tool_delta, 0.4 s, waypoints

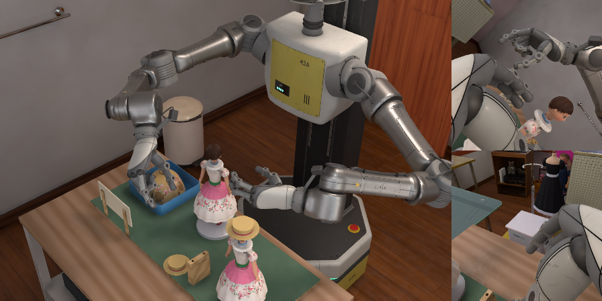R -165 982 1108, 47 82 -33, -57 0 -82, 44, tips 12 9 134, 16 92 136, 7 47 80, -11 43 71. L 51 977 1183, -49 7 87, 87 0 49, 58, tips 13 -14 134, 25 -88 136, 7 -88 135, -11 -44 71. Base. Camera 1239, 0 61 80, 100 1 0

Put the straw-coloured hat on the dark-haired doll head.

R417499621500500500499t500500500i500500500m500500500r500500500 L500500500500500500500t500500500i500500500m500501500r500500500 B500500500
